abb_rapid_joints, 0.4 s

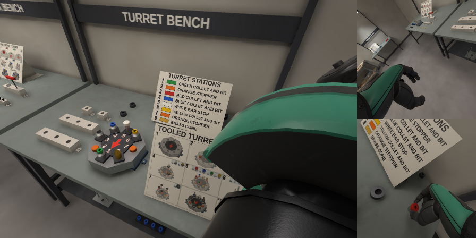R joints 69 100 -125 72 86 -4 34, 207 -748 91, -1 -1 -100, 71 -71 0, 10, tips 15 28 124, 16 62 125, 7 44 68, -10 40 61, -21 39 55. L joints 82 87 -63 109 82 -74 23, 454 406 449, -1 0 -100, -100 -1 1, 43, tips 15 -17 125, 24 -76 125, 6 -76 125, -10 -41 66, -22 -39 59. Torso joints 429. Base. Head -51 38. Camera 55 -68 681, 49 -61 -62, -78 -63 0
T_ROB_R: MoveAbsJ [68.8,100.1,-124.5,72.3,86.0,-3.8,34.0], vmax, fine, tool0;
T_ROB_R: g_MoveTo 10.0;
T_ROB_R: Set_thumb [14.9,28.2,124.1];
T_ROB_R: Set_index [15.6,62.1,125.3];
T_ROB_R: Set_middle [6.7,44.2,68.2];
T_ROB_R: Set_ring [-9.6,39.8,60.6];
T_ROB_R: Set_little [-20.6,38.8,54.6];
T_ROB_L: MoveAbsJ [81.7,87.3,-62.8,109.0,81.6,-74.1,22.8], vmax, fine, tool0;
T_ROB_L: g_MoveTo 43.3;
T_ROB_L: Set_thumb [15.3,-17.4,124.5];
T_ROB_L: Set_index [23.7,-75.8,125.4];
T_ROB_L: Set_middle [6.4,-75.7,125.4];
T_ROB_L: Set_ring [-10.1,-40.6,66.3];
T_ROB_L: Set_little [-21.5,-38.5,59.5];
Set_torso [428.6];
Set_base [0.0,0.0,0.0];
Set_head [-51.2,38.1];

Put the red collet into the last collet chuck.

T_ROB_R: MoveAbsJ [66.5,108.7,-112.2,80.2,85.4,-12.6,28.8], vmax, fine, tool0;
T_ROB_R: g_MoveTo 0.0;
T_ROB_R: Set_thumb [16.0,41.8,120.4];
T_ROB_R: Set_index [17.6,49.0,121.2];
T_ROB_R: Set_middle [6.7,44.2,64.3];
T_ROB_R: Set_ring [-9.6,39.9,58.3];
T_ROB_R: Set_little [-20.9,39.9,52.0];
T_ROB_L: MoveAbsJ [80.7,87.2,-61.6,109.0,81.6,-74.3,22.8], vmax, fine, tool0;
T_ROB_L: Set_middle [6.3,-76.1,125.2];
T_ROB_L: Set_ring [-10.2,-40.7,66.1];
T_ROB_L: Set_little [-21.0,-38.6,59.2];
Set_torso [427.3];
Set_base [0.1,0.0,0.0];
